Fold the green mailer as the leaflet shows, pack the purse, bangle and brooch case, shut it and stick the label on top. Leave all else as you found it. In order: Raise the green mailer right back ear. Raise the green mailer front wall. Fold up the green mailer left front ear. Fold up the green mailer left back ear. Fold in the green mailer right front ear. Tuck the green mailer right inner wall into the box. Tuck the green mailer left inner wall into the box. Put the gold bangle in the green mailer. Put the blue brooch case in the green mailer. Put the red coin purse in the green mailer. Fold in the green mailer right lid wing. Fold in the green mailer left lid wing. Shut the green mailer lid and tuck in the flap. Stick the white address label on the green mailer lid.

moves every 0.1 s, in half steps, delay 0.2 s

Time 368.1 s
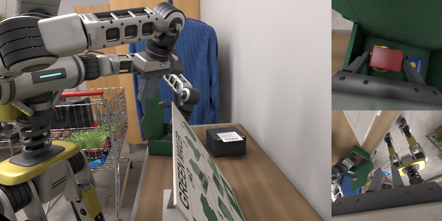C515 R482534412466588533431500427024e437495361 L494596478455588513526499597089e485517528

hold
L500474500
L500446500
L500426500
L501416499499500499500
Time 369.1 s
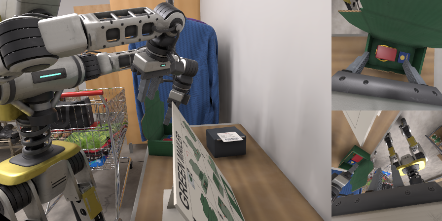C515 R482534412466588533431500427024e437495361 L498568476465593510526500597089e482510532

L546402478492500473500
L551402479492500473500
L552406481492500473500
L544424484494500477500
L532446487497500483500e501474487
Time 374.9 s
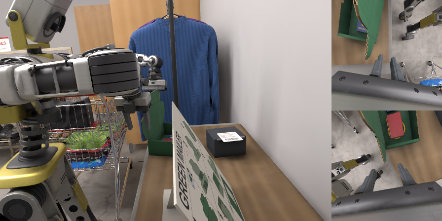C515 R471568450507597523596500474056e474510365 L481571527492596472404500527021e419508570

hold
R512520537514500497495 L514508497
R525536572530500492485 L525514494
R530530587539500491500 L521512495
R526514586544500489490
R518502570534500491500
R514500552523500494483
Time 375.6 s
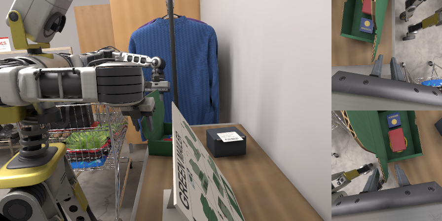C515 R475574462511591540596500474041e475517368 L484573526492596472404500527021e423509569

R508500530
R503500511504500499486
hold
L504500499500500500512
R500502500500500500500 L524500492494500500500
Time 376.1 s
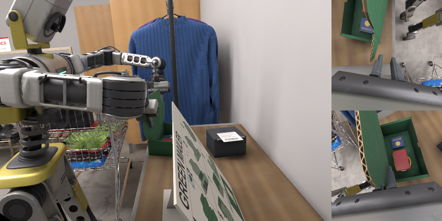C515 R478574473515582555596500474002e476523371 L484573526492596472404500527021e423509569

R500504500 L541502484489500503512
R500506500 L538502464480500506500
L522502446472500506500
L503502433468500508500
L492502434472500509484
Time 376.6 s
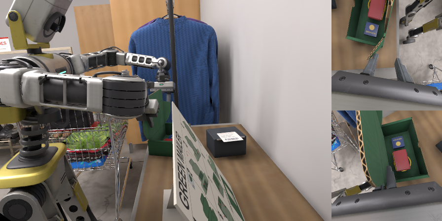C515 R479574473516582555596500472002e476523371 L490573522490593464404500526044e429510565

L489502448480502506500
L488502466486502503485
L490502482
L491502495499500501485
hold
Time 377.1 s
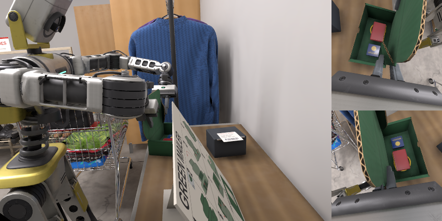C515 R478574473515582555596500474002e476523371 L490574509485582445404500527016e431515564

hold
L497504500
L497506500
hold
hold
R499502501500500500528
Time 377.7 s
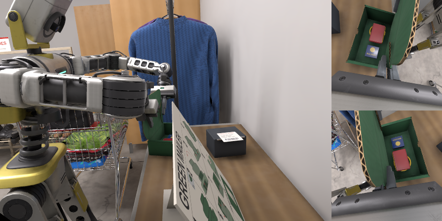C515 R478574473515582555596500473002e476523371 L489574508486582444403501526005e431515564

R497500494499502501540
R488498466486502503533
R482498432470500508500
R477498414462500511500
R474500409458500512490
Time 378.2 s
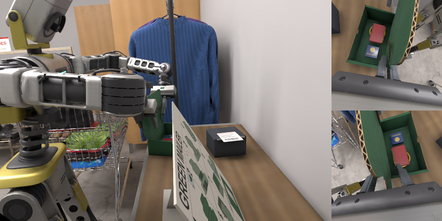C515 R477574468514586549596500472050e476522370 L489574508486582444403500526005e431515564

R472500417461500512500
R470500435469500509480
R454500475
R444498512497500500500
R463496539507500498500
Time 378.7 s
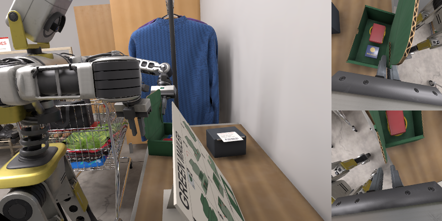C515 R469574449506598520596500472020e474513366 L489574508486582444403500526005e431515564

R492496548514500497500
R512498537513500498500
R522500518508500497512
R535500501508500497500
R549502495513500496515
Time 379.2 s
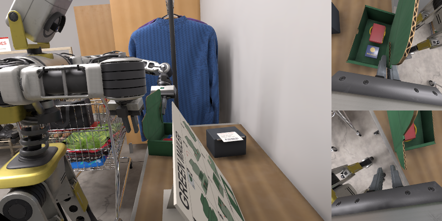C515 R464573457508596527596500472020e476514372 L489574508486582444403500526005e431515564

R551502510523500494500
R546502533528500491500
R538502553530500492500
R527502562527500492484
R515502551520500494500
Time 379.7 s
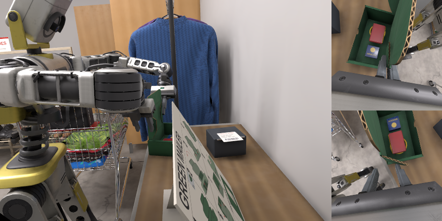C515 R476574461513589544596500472044e474518366 L489574508486582445403500526005e431515564

R506502534514498497473
R500502517
R499500507503500497485
L499506499500502500500
hold
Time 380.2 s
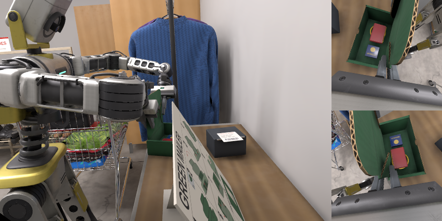C515 R478574471515582555596500473006e475523368 L489574508486582445403500525005e431515564

R499502501
R499504501
hold
R499506501
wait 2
L499504499500504503515
L500502500501504501535
L506500506503502500500
R497506500499498501500 L512498514508502497510
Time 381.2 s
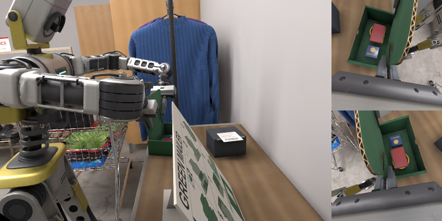C515 R478574471517582555596499472005e475524369 L489574508485582444403500526014e431515564

L518498531517500497500
L519498546524500495500
L518492553527500492500
L511480552525500491494
L481464540515500495500e471472516
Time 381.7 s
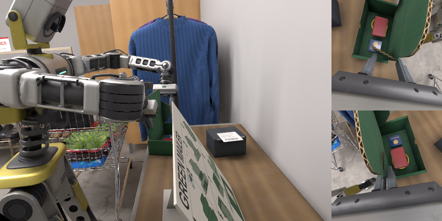C515 R478574471517581556596499472005e475524369 L492574514487588454404500527050e432513563

Re501494501 L450452526506500500495e450474526
L437444508e441482529
L440444493499500501494e451486522
L455446465e473486510
L471450441499500501497e500482497
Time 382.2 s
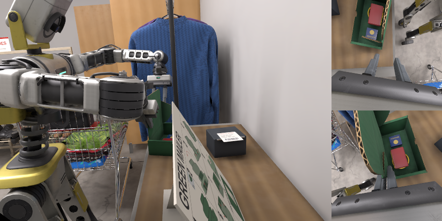C515 R478574471517581556596499472005e475523369 L485564523490593465404500527039e423507568

L484456427e515478490
L490460427e527480484
L493468438497502500500e522482485
L499478455497502500516
L518492473
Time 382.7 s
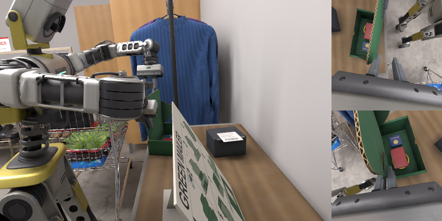C515 R478574471517581556596499472005e475523369 L477551508490593465404500527030e422502568

L535502484499500501523
L535514489
L527524492499500499504
R493504502 L523534494
L523538494
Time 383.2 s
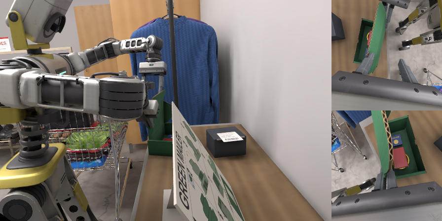C515 R479574471516582555596501470005e475523368 L481548501489593464404499527064e429500563

L515530495
hold
L500508500
hold
L500508500501500501497
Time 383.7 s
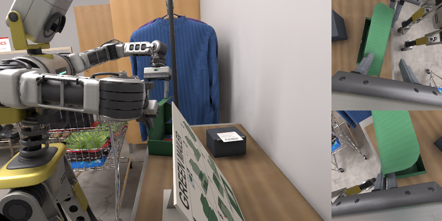C515 R479574471517582555596500471005e475523368 L486554500490593464404501527068e432502562

L504520499
L507536498500500503482
L507546498
L503548500500502503483
L501540499
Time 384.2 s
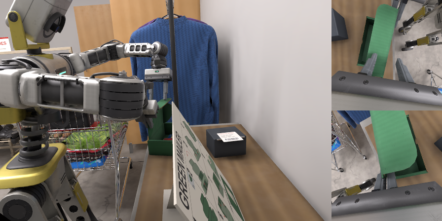C515 R478574471517581556596500471005e475523369 L487556499491593464404501527047e433503561

L497532500
L496520501
hold
hold
L497508503501500501497
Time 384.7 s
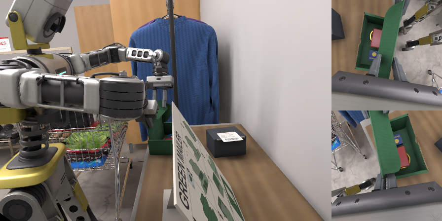C515 R478574471517582556596500472005e475523369 L488563499490593464404501527030e435506561

hold
L497504503500500503533
L501484501
L503462500500500500530e501478496
L499448501
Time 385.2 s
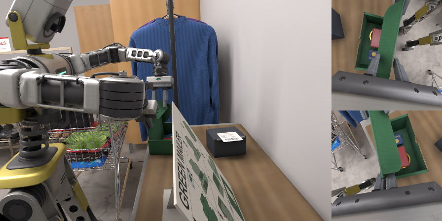C515 R478574471517582556596499472005e475523369 L487563499490593464404500527051e435506561

L487442504
L482444507
R497504500499500501515 L479452507
R499502499 L486472503
R500500497499498501521 L496490501
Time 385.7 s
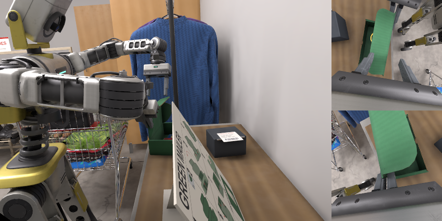C515 R478574471517582555596499472006e475523369 L485549500490593464404501527066e432500562

R503498491496498501500
R503498483492500503510
R498498465483500506500
R493498449476500508500
R488490444473500508500
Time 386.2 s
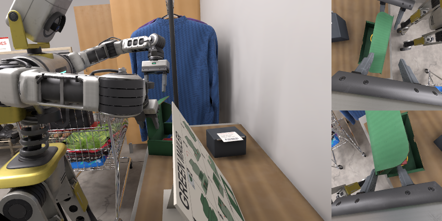C515 R478574468515584551596500473050e475521368 L484547500490593464404501527066e431499562

R492488448475500506515
R526506464489500503500
R563534480504500499505
R574554501511500497500
R563554519510500498500
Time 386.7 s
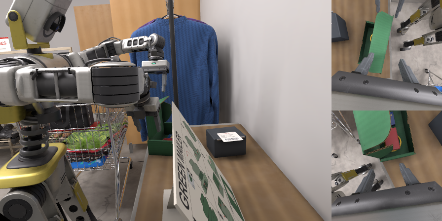C515 R481574456511592537596500473070e474515365 L484547500490593464404501527066e431499562

R534534519
R511512508503500497500
hold
hold
hold
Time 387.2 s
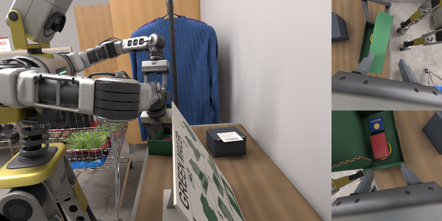C515 R491583458512590542596500473070e474523365 L484547500490593464404500527066e431499562

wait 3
R501498501
hold
R500500500
hold
R499508501 L504516501495500485490
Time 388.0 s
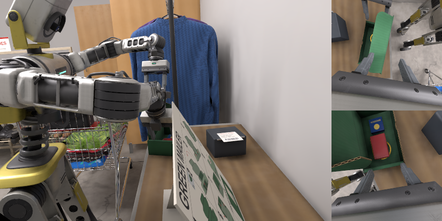C515 R491583458512590542596500473070e473522365 L484547500490593464404500527066e431499562

R500520506 L511544503489500456500
R499526507 L513552504486500451490
R499524504 L510538501491500472500
R500516500 L513526496498500493491
L515522495
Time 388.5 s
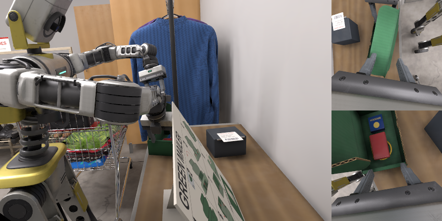C515 R491586460512590543596500473069e474524366 L486555501514589457407527526054e423505568

L521524495502500507496
L531526494503500514500e549496472
L539528491506500523500e562492462
L542528491508500527500
R500516497496500501500 L539534491508500530500
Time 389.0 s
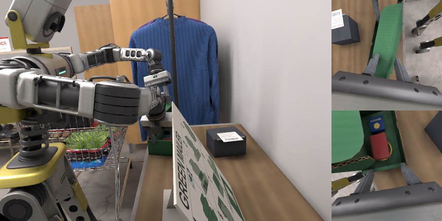C515 R491586460512589544596500473069e473525365 L492561499509591458406521527041e428506566

L537538491509500531500
L532542492509500531504
L527548492508500530500
L523550494508500530500
L518552495511500532500
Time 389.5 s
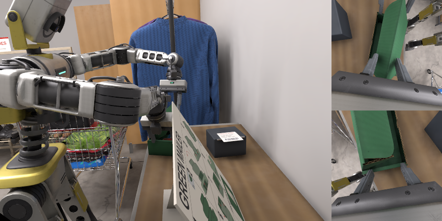C515 R491586460512589544596500473069e474525365 L501569496484592465404493527046e446507551

L511548497509500531506
L504544499506500523500
L503536500503500508497
L503526500500500494500
L506520500497500486500
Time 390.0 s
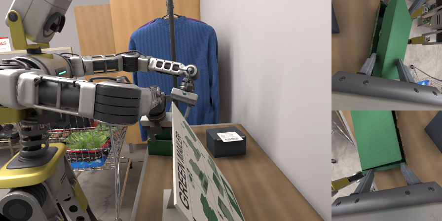C515 R491586460512589544596500473069e474525365 L505579495462588471409469526054e458516533

L510516498495500482500
L514514497494500477509
L517510497492500476500
L514508497492500476510
L514508497494498475500
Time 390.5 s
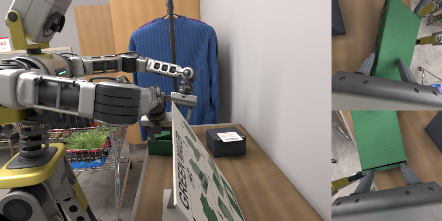C515 R491586460512589544596500473069e473525365 L507582494474591469405483527061e456516537

L510510498494498480500
L507512498496500487500
L503514500498500493500
L503514500499500496500
L503510500499500499503
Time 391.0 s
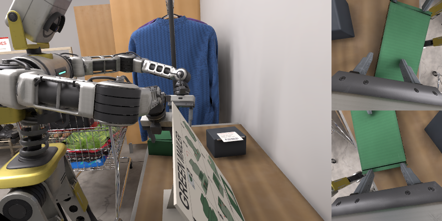C515 R491586460512589544596500473069e473525365 L509585494489593464404499527070e452517544

hold
hold
hold
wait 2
R499504496 L500492503e500486503
R498488493 L503478506e497480506
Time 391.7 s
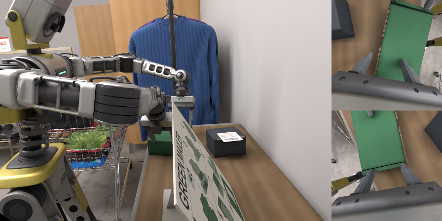C515 R491586460512589544596500473069e474525365 L509586494489593464404499527073e452517544

R498470490 L504460507
R497456489500504500496 L502456507
R487468488500520500500 L500470506
R480482486503538500493
R473494485504546499500
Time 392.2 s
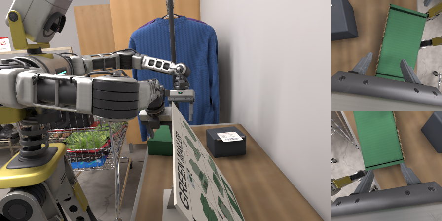C515 R490580457513590542595500470070e473522364 L509578495490593464404500527073e451513545

R471498484506548500500
R473500482508548500500
R477498481510548498492
R494498477511548497500
R515500478513548498496
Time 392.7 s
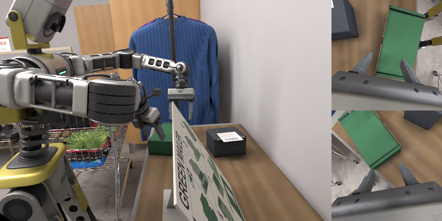C515 R483578453531587538575502434055e472523361 L509578496490593464404500527073e451512545

R532500481516546498500
R539500485517544497496
R541498489518544495500e497514500
R541498492518544495496
R539498494521542495500
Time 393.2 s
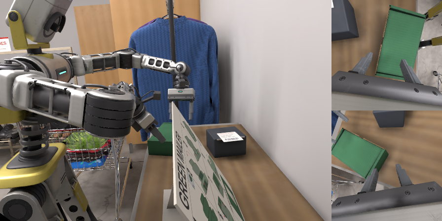C515 R489578448548581532541512410047e470528359 L509578496490593464404500527073e451512545

R541498492523542494496
R541498492524542492500
R539498494525540494496
R539498494527538492500
R541496495528538491496
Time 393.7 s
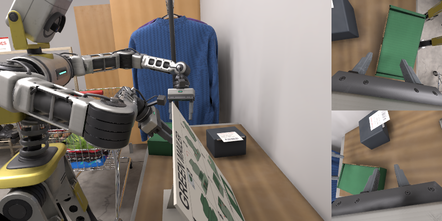C515 R500577446564573526505530405035e469533360 L509578496490593464404500527073e451513545

R541496495531536491500
R539496494531536491496
R539498494532534489500
R539498494534532488496
R539498494534532488500
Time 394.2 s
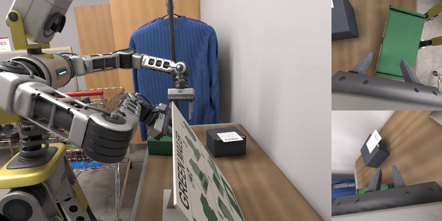C515 R511576444577561520477555420027e467541361 L509578496490593464404500527073e451513545

R538498495535530489500
R538498495537528488500
R539498494538526487500
R538500495538526487500
R538502495538524487500
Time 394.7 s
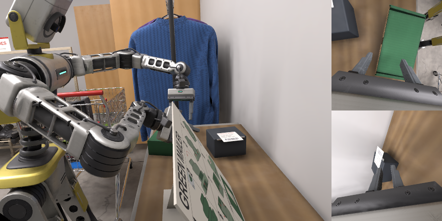C515 R522576443588546514466580451023e464549363 L509578496490593464404500527073e451513545

R538504495539522485500e488526513
R534506494539520485500e488524513
R524508495532516487500
R513510498524510490500
R506508500513506496500
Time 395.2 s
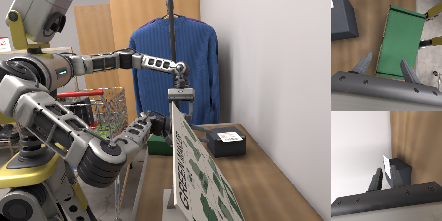C515 R532576441595530509471595489023e461557366 L509578496490593464404500527073e451512545

hold
hold
hold
R530506501500498500500
R559514502
R564516503500498500500
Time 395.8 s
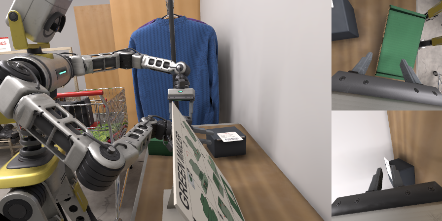C515 R533578441596526507474597498023e459560368 L509578496490593464404500527073e451512545

R548514505
R533508504
R520504502500500500495
R510494501
R504484501500500500482
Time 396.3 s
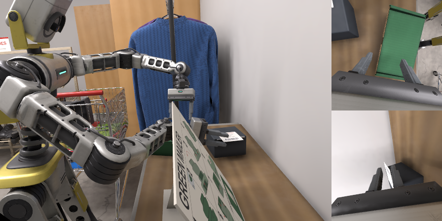C515 R546581442596526509474597498023e462558372 L509578496490593464404500527073e451512545

R499482501
R499484501
hold
R500496497
R499488499
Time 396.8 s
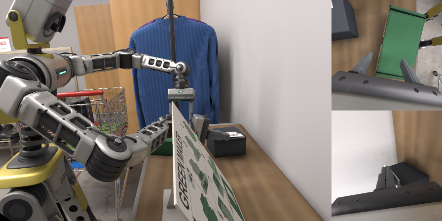C515 R547578442596526509474597497000e463557373 L509578496490593464404500527073e451512545

R499474501e508486494
R497456500e513478490
R494442500
R487424499
R483420497
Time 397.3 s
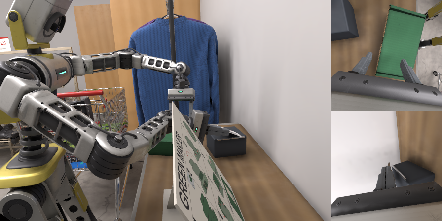C515 R547573442596526508474597497000e464555371 L509578496490593464404500527073e451513545

R489446497
hold
hold
hold
R499500501
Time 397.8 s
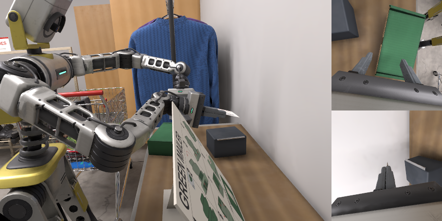C515 R544558441596526508474597497000e466550369 L509578496490593464404500527073e451513545

hold
R493502507496494501500 L500500500500500500497
R479504519490482504500 L497500500501498499500
R468506525485474507500 L494498497503494500497
R465506528483472506500 L490498496507490501500
